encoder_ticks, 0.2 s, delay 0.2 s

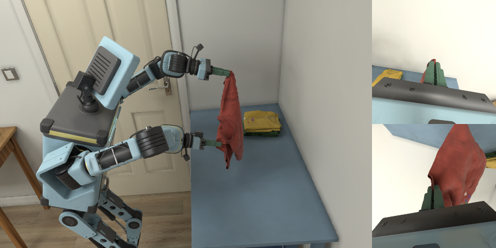R joints 133 4 -127 106 -154 77 100, 599 4 261, 96 4 -27, -16 89 -42, 4. L joints 128 26 -73 92 41 -79 62, 655 104 556, 96 -4 -28, -4 -100 1, 3. Torso joints 452. Base. Camera 556 -1100 1157, -7 82 -57, 99 1 -11
3564,2095,607,3251,301,2928,3187,4,3501,2341,1217,3099,2511,1150,2759,3,452,0,0,2048

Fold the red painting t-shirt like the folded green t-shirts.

3645,2145,544,3317,262,2854,3088,3,3485,2385,1234,3129,2539,1170,2737,6,452,0,0,2048
